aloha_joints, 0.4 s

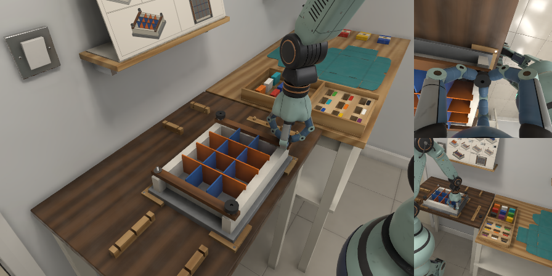R joints 28 12 133 7 28 165, 286 -166 80, 0 -1 -100, -94 33 0, 21, tips 0 -19 131, 15 10 131, -15 10 131. Torso joints 279. Base. Camera 115 436 554, 46 -65 -61, -82 -57 -2
[0.497, 0.205, 2.325, 0.116, 0.495, 2.882, 0.15, 0.000, -0.019, 0.131, 0.015, 0.010, 0.131, -0.015, 0.010, 0.131, 0.279, 0.000, 0.000, 0.000]

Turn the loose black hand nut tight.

[0.497, 0.204, 2.323, 0.113, 0.500, 2.882, 0.17, 0.000, -0.023, 0.131, 0.018, 0.011, 0.132, -0.018, 0.011, 0.132, 0.279, 0.000, 0.000, 0.000]
